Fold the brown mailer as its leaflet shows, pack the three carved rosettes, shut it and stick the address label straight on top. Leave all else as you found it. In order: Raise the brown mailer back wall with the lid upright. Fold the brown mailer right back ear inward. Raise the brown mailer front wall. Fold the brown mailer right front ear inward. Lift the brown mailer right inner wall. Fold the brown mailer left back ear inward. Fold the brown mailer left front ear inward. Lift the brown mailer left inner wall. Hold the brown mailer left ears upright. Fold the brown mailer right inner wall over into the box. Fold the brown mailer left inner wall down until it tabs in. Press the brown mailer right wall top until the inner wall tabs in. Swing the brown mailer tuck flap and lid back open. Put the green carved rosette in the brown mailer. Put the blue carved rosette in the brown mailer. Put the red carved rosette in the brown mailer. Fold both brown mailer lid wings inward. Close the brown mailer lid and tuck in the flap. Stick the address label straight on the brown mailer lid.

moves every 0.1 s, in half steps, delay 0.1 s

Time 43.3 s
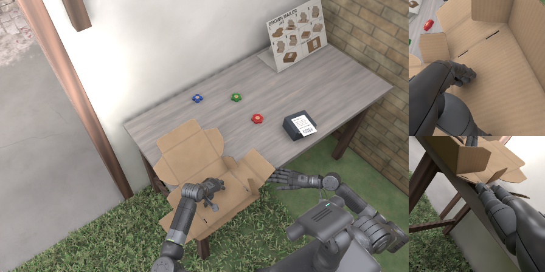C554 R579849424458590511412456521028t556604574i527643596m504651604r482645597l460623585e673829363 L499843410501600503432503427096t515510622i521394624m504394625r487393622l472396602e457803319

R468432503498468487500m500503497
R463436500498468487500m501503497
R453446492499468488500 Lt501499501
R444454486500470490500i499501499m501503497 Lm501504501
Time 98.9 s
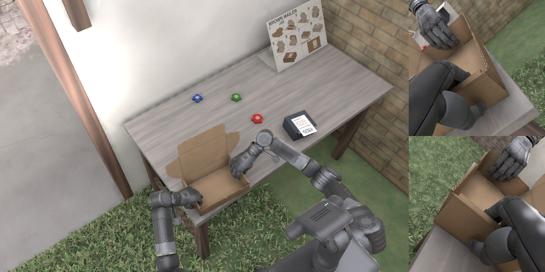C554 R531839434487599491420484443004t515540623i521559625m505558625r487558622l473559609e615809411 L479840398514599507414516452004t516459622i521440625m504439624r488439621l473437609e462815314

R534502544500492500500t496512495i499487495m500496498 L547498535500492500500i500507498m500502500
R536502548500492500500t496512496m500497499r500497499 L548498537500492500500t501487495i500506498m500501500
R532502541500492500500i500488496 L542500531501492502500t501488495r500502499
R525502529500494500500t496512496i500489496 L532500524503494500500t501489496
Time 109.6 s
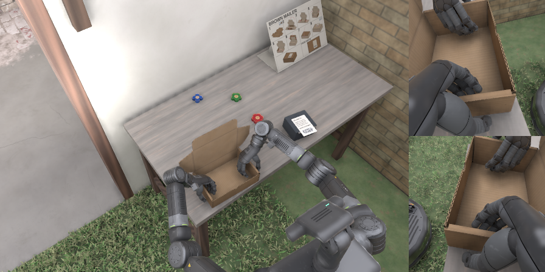C554 R544837438523588460407509465040t515520625i521574625m504575625r488575622l472575609e608798416 L492839409526590464429493430040t515481624i521426625m504426626r488425621l472423609e471807336

R491384501504520502500t500501500i500497500
R483390504512532503500t500504500i500498500
R481392504518544504500t499495501i500501500
R478394501521550505500
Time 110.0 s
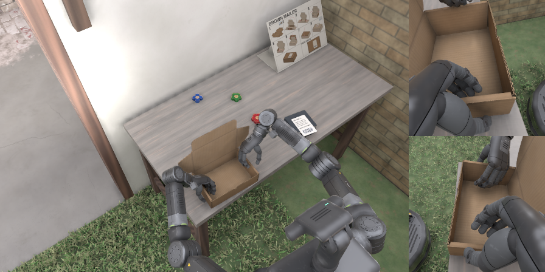C554 R541815439516591461402509480030t515526624i521570625m504572625r488572622l472574609e613792418 L492839409528589463430493429040t515481624i521426625m504426626r488425621l472423609e471806336

R479394498523552505500
R480396497525552507500
R479396495523552508500
R478396493523552508500
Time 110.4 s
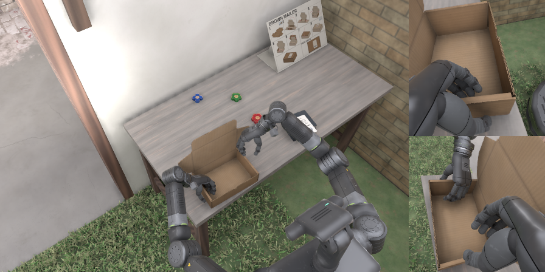C554 R537794439500596474402505517034t515522625i521571625m504572625r488572622l472574609e619786420 L492839409528589463430493429040t515481624i521426625m504426626r488425621l472423609e471806336

R473398497523552505500e497442510
R468402500523552505500
R459406512523552505500
R450420523523550505500
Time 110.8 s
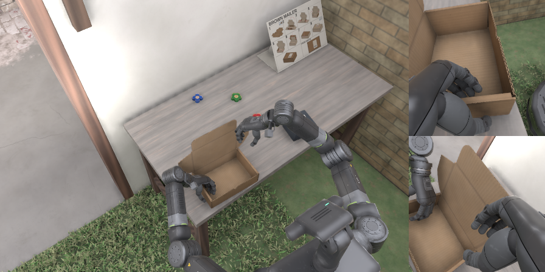C554 R531774440489599492414495550034t515522625i521571625m504572625r488572622l472574609e616774421 L492839409528589463430493429040t515481624i521426625m504426626r488425621l472423609e471806336

R439440539523550505500
R432464553525550507500
R428486564525552507500
R437500560522546507500
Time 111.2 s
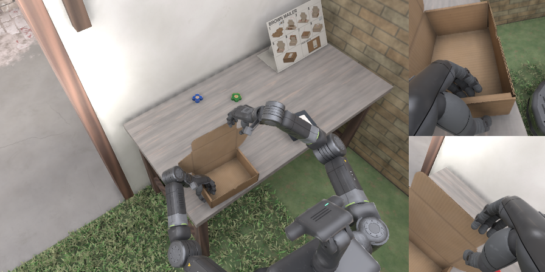C554 R519762449486598512437481575034t515522625i521572625m504572625r488572622l472574609e603765419 L492839409528589463430493429040t515481624i521426625m504426626r488425621l472423609e471806337

R464506536514526502500
R489504513
hold
hold
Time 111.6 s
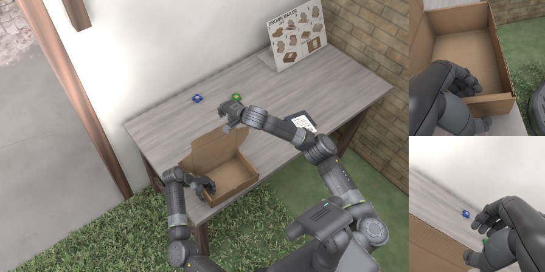C554 R512763456487597523450474583034t515522625i521572625m504572625r488572622l472574609e598763418 L492839409528589463430493429040t515481624i521426625m504426626r488425621l472423609e471806337

hold
hold
R499502498
R497502500
hold
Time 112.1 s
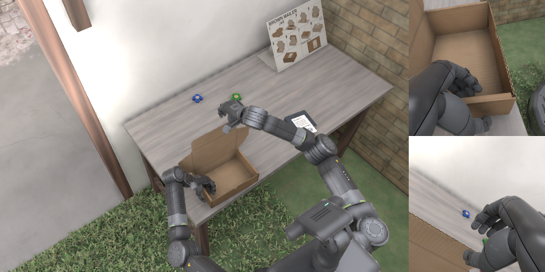C554 R512763456487597522450474582034t515522625i521572625m504572625r488572622l472574609e598764418 L492839409528589463430493429040t515481624i521426625m504426626r488425621l472423609e471806336

hold
R502500499
hold
R502502499
R498528497
R495558493
R495572493e513538505
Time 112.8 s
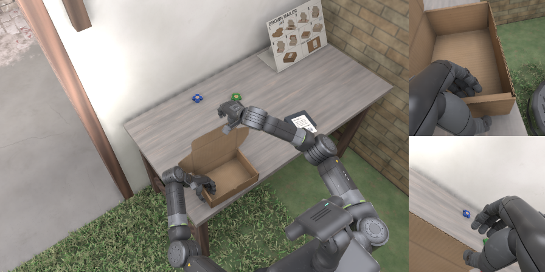C554 R512767455487597522449474582034t515522625i521572625m504572625r488572622l472574609e599767418 L492839409528589463430493429040t515481624i521426625m504426626r488425621l472423609e471806337

R498560497
R500536497
R500514497
hold
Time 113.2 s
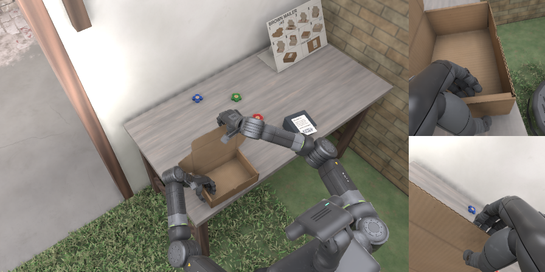C554 R511777455487597522450474582034t515522625i521572625m504572625r488572622l472574609e601772419 L492839409528589463430493429040t515481624i521426625m504426626r488425621l472423609e471806336

R500500500t500502500i500499500m500499500r500498500l500498500
Rt500506500i500495500m500495500r500494500l500495500
Rl500495500
Rt500505500i500495500m500495500r500494500l500495500
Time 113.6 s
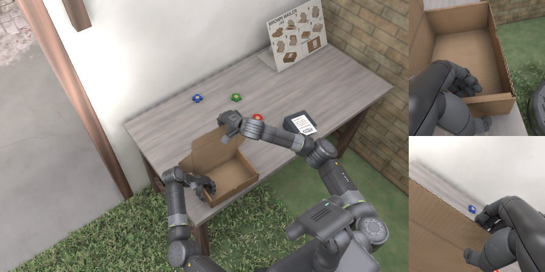C554 R511777455487597522450474582026t515527625i521568625m504568625r488567622l472570609e601772419 L492839409528589463430493429040t515481624i521426625m504426626r488425621l472423609e471806336

Rt500505500i500495500m500495500r500494500l500495500
Rt500504500i500495500m500495500r500494500l500495500
Rt500504500i500495500m500495500r500494500l500495500
Rt500505500i500495500m500495500r500494500l500495500
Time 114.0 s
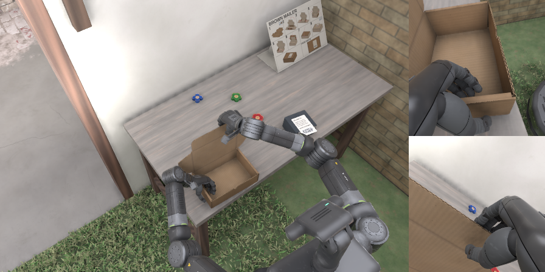C554 R511777455487597522450474582015t515532625i521562625m504562625r488560622l472563609e601772419 L492839409528589463430493429040t515481624i521426625m504426626r488425621l472423609e471806336

Rt500505500i500495500m500495500r500494500l500495500
Rt500505500i500495500m500495500r500494500l500495500
Rt500505500i500495500m500495500r500494499l501495500
Rt500505500i500494500m500495500l501495500
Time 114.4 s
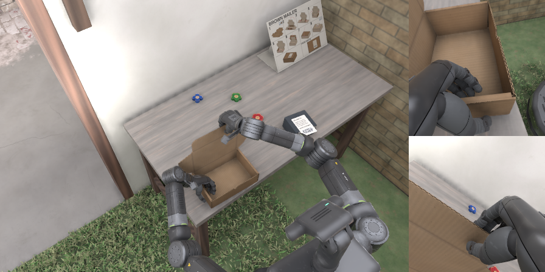C554 R511777455487597522450474582004t515537625i521556626m504555625r487554622l472557609e601772419 L492839409528589463430493429040t515481624i521426625m504426626r488425621l472423609e471806336

Rt500500499i500495500m500495500r500499499l500496500
Rt501508497i500497498m500499499r500498499l500499500
Rt502517494i500495497m500499498r501497499l501498499
Rt503525490i499492495m500498497
